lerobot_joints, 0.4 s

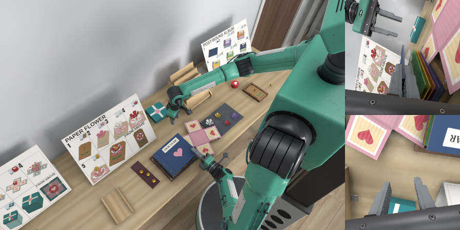R joints 48 9 -78 67 -130 78 -130, 574 -1 906, 0 -1 -100, -14 99 -1, 40. L joints -9 19 -57 77 67 56 49, 393 77 869, 99 -16 0, -2 -14 -99, 3. Torso joints 911. Base. Camera 112 671 2068, 34 -48 -81, -80 -60 1
{"right_j1.pos": 47.9, "right_j2.pos": 9.3, "right_j3.pos": -78.2, "right_j4.pos": 67.0, "right_j5.pos": -130.1, "right_j6.pos": 78.0, "right_j7.pos": -130.3, "right_grip.pos": 36, "left_j1.pos": -8.6, "left_j2.pos": 18.5, "left_j3.pos": -57.2, "left_j4.pos": 76.9, "left_j5.pos": 66.7, "left_j6.pos": 55.9, "left_j7.pos": 49.4, "left_grip.pos": 3, "t1.pos": 911.4, "forward.pos": 0.0, "left.pos": 0.0, "turn_left.pos": 0.0}

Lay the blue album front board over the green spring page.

{"right_j1.pos": 47.9, "right_j2.pos": 9.3, "right_j3.pos": -78.2, "right_j4.pos": 67.0, "right_j5.pos": -130.1, "right_j6.pos": 78.0, "right_j7.pos": -130.3, "right_grip.pos": 36, "left_j1.pos": -8.6, "left_j2.pos": 18.6, "left_j3.pos": -57.1, "left_j4.pos": 77.1, "left_j5.pos": 66.8, "left_j6.pos": 55.9, "left_j7.pos": 49.4, "left_grip.pos": 17, "t1.pos": 911.4, "forward.pos": -0.1, "left.pos": -0.1, "turn_left.pos": 0.0}
